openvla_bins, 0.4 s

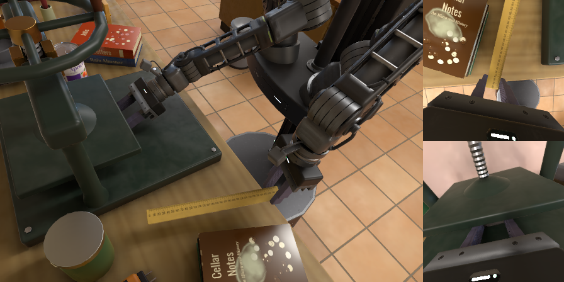R -270 -43 747, -80 60 -1, -52 -70 49, 54. L 144 118 650, -22 63 74, -25 -77 59, 33. Camera 637, 10 -62 -78

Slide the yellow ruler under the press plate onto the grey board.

135 121 131 128 128 128 125 127 127 129 128 128 128 0
